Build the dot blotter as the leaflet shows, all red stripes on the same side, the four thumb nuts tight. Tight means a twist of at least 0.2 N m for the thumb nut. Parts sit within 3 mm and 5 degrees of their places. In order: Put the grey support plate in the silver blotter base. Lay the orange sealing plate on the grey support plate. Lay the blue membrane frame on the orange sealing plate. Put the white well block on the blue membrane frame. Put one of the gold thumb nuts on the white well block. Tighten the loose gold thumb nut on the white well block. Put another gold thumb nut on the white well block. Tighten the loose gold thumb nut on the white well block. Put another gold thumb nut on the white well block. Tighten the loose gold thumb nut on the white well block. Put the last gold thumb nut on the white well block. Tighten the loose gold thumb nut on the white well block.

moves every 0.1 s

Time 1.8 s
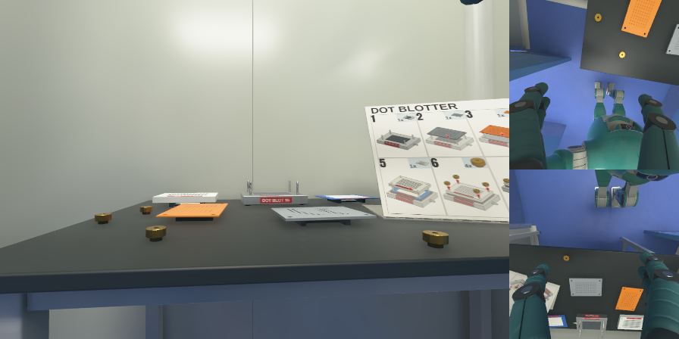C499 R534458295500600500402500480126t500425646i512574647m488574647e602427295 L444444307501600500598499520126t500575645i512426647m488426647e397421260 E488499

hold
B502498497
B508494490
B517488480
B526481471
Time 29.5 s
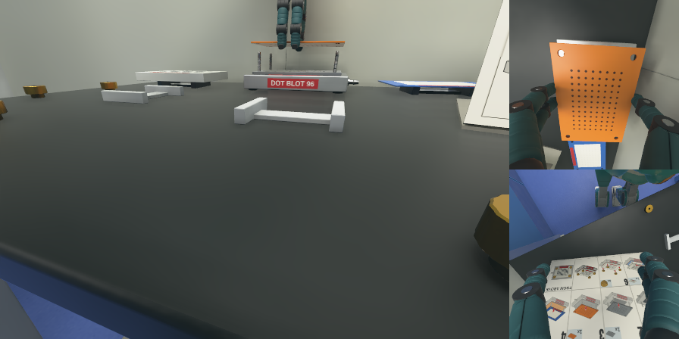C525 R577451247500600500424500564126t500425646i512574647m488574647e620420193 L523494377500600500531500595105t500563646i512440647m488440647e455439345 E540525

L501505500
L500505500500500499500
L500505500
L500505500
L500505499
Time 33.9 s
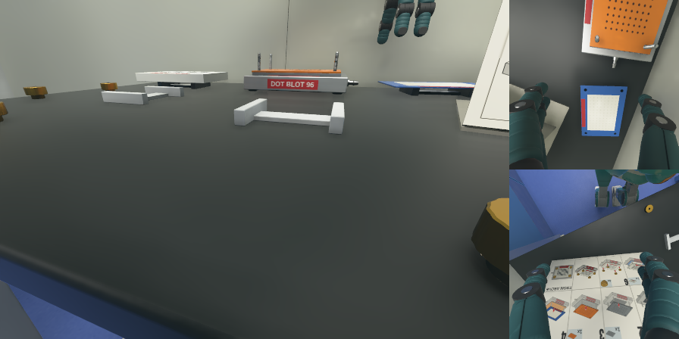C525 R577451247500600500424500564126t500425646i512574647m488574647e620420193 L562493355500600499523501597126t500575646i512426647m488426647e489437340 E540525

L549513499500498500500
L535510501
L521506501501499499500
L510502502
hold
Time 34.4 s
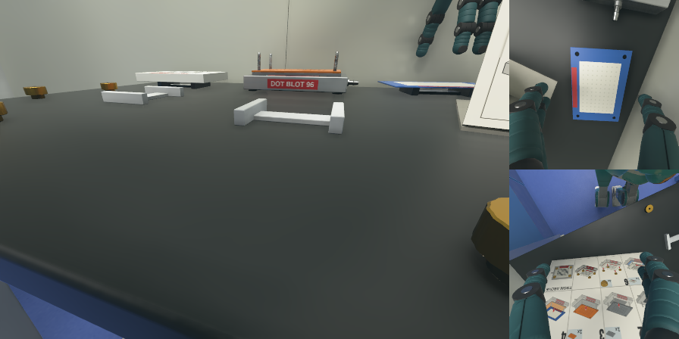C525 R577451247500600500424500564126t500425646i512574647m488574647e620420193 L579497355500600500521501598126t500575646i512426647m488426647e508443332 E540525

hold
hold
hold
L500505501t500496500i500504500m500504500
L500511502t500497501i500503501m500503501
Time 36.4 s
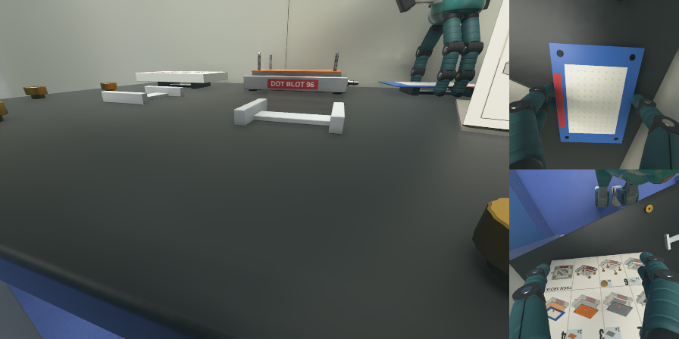C525 R577451247500600500424500564126t500425646i512574647m488574647e620420193 L580511356500600500521500598108t500563646i512439647m488438647e508450334 E540525

Lt500492502i500507501m500506501
Lt500490501i500509501m500508501
Lt500490501i500509501
hold
hold
L500498500
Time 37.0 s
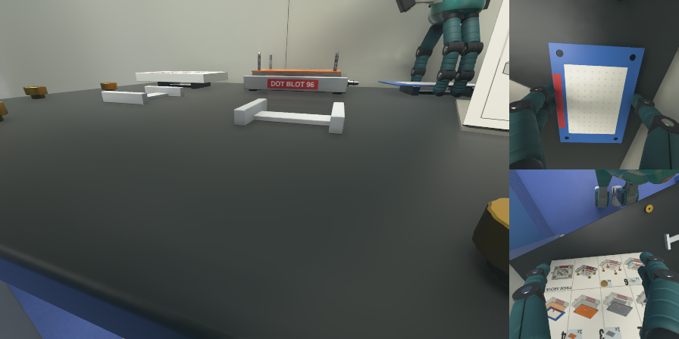C525 R577451247500600500424500564126t500425646i512574647m488574647e620420193 L580511356500600500521500598105t500562646i512440647m488440647e508450334 E540525

L500495500
L500489500
L499484501
L496479501
L491476502
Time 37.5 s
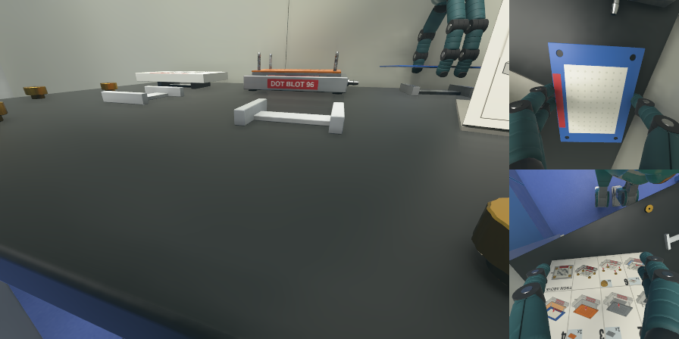C525 R577451247500600500424500564126t500425646i512574647m488574647e620420193 L578503357500600500521500598105t500562646i512440647m488440647e507446334 E540525

L481475504500501500500
L470475507501502500500
L459477511501502500500
L450480514500503500500e450484516
L444486518500503500500e446486514
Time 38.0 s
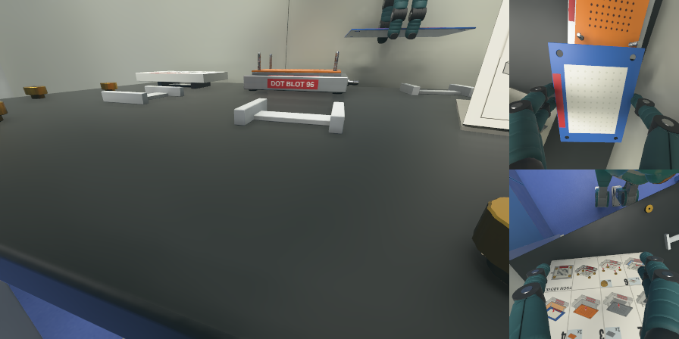C525 R577451247500600500424500564126t500425646i512574647m488574647e620420193 L561491361501600501524499597105t500562646i512440647m488440647e488438341 E540525

L443492520500503500500
L443499523500503501500
L446505524500503501500
L452509522
L461511518500502500500
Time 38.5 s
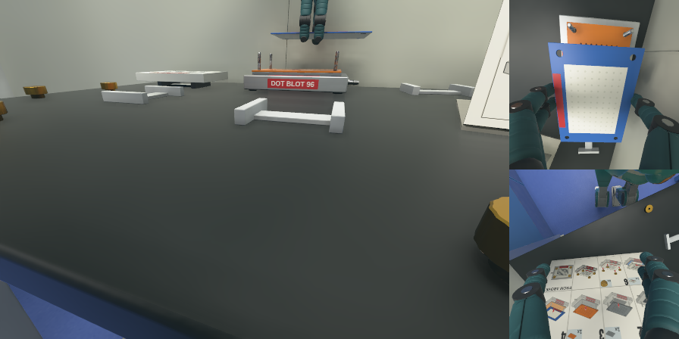C525 R577451247500600500424500564126t500425646i512574647m488574647e620420193 L529492374501600502529498596105t500562646i512440647m488440647e461437345 E540525

L473510512
L484507507500501501500
L493504504
hold
L500500500
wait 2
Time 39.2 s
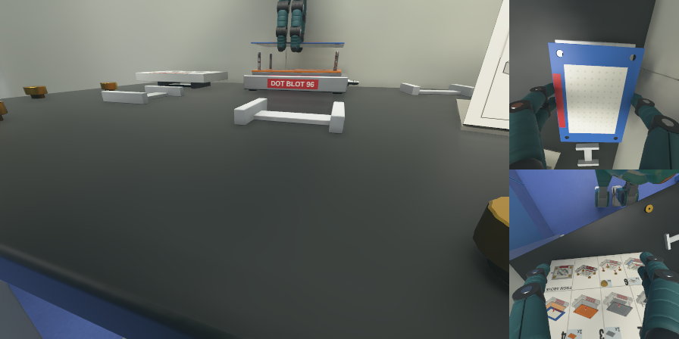C525 R577451247500600500424500564126t500425646i512574647m488574647e620420193 L523495377500600502531498595105t500562646i512440647m488440647e454439345 E540525

L500501500
L500502500500500499500
L501504500
L501504499500500499500
L501505499500500499500
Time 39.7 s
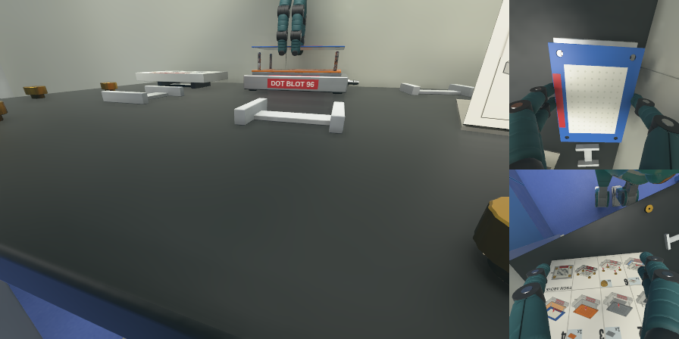C525 R577451247500600500424500564126t500425646i512574647m488574647e620420193 L523496377501600502531498595105t500562646i512440647m488440647e454440345 E540525

L500505500
L500505500
L500505500
L500506500
L500506500
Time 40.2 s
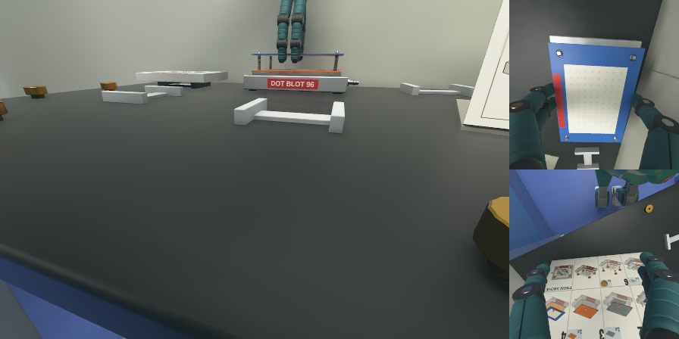C525 R577451247500600500424500564126t500425646i512574647m488574647e620420193 L524499377502600502531498595105t500562646i512440647m488440647e454441346 E540525

L500505500
L500505500
L500505500
L500505500
L500505500
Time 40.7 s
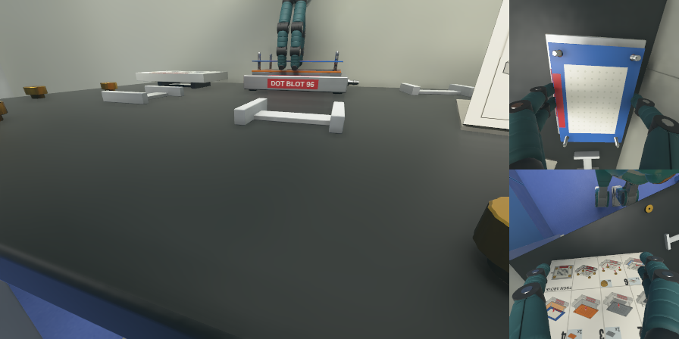C525 R577451247500600500424500564126t500425646i512574647m488574647e620420193 L524502377502600502531498595105t500562646i512440647m488440647e453442346 E540525

L500505500
L500504500
L500503500t500493501i500507501m500505501
L500502500t500498500i500502500m500502500
Lt500501500i500499500m500499500
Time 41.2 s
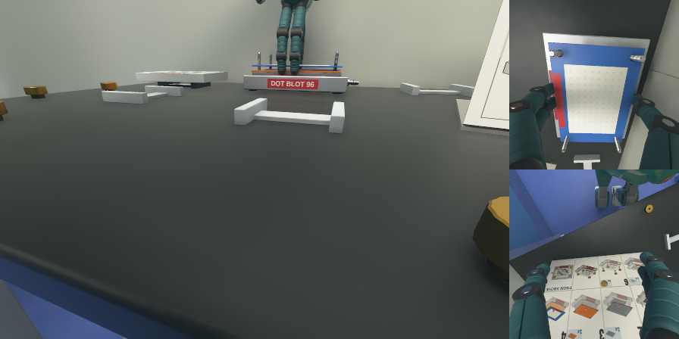C525 R577451247500600500424500564126t500425646i512574647m488574647e620420193 L524504377502600502531498595106t500563646i512440647m488439647e453443346 E540525

Lt500502500i500498500m500498500
Lt500503500i500497500m500497500
Lt500504500i500496500m500496500
Lt500504500i500495500m500496500
hold
hold
